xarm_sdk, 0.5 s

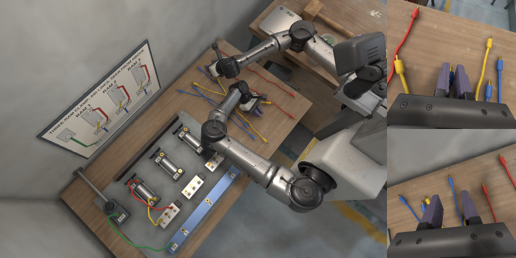R 664 -72 117, 67 -11 -73, -16 -99 0, 35. L 332 -63 37, -82 -7 -57, -8 100 0, 11. Base. Camera 287 495 1170, 20 -23 -95, -75 -66 0
right.set_servo_cartesian([663.6, -71.7, 117.3, 179.9, -43.0, -9.2])
right.set_gripper_position(319)
left.set_servo_cartesian([331.8, -62.6, 36.6, -179.8, -55.2, -175.6])
left.set_gripper_position(102)
base.move(0.0, 0.0, 0.0)

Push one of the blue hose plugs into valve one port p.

right.set_servo_cartesian([663.9, -71.6, 117.3, 179.9, -43.0, -9.2])
left.set_servo_cartesian([331.2, -64.0, 26.4, -180.1, -55.3, -174.5])
left.set_gripper_position(201)
